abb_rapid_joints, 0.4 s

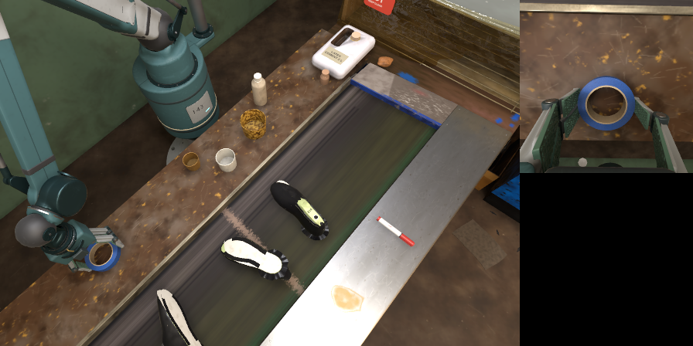R joints 63 37 150 0 90 -62, 368 -649 22, 0 0 -100, 0 -100 0, 109. Torso joints 53. Camera 954 -373 1040, -34 27 -90, 73 68 -8
MoveAbsJ [62.6,36.6,149.5,0.1,89.9,-62.4], vmax, fine, tool0;
g_MoveTo 109.4;
Set_torso [53.0];

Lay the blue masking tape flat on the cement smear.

MoveAbsJ [60.6,32.7,145.7,0.1,89.9,-60.5], vmax, fine, tool0;
g_MoveTo 98.0;
